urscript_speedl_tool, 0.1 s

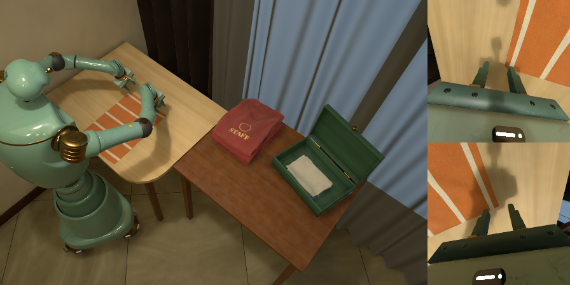R -278 1542 1212, 20 95 23, 63 -31 72, 40. L -466 1541 1372, 20 95 24, -62 31 -72, 40. Base. Camera 1615, 1 84 54, 100 -2 0

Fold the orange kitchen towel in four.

speedl(in_tool([0.000, 0.032, -0.094, 0.00, 0.00, 0.00]), a=5) # right
rq_move(162) # right
speedl(in_tool([-0.001, -0.036, -0.097, 0.00, 0.00, 0.00]), a=5) # left
rq_move(162) # left
set_base([0.000, 0.000, 0.00])
